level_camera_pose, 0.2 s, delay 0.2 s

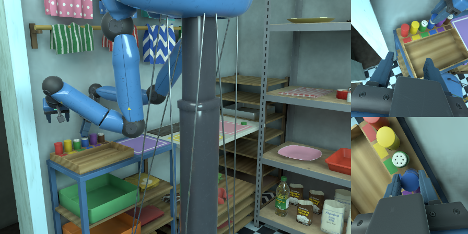R -473 484 1628, -31 94 -16, -45 0 89, 36. L -493 337 1351, -21 71 68, 95 0 30, 60. Base. Camera 1323, 0 24 97, 100 1 0
R382621657469594484455500589036 L377584588479571568595500530060 B500500500

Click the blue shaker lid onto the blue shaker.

R381622657469594484455500589026
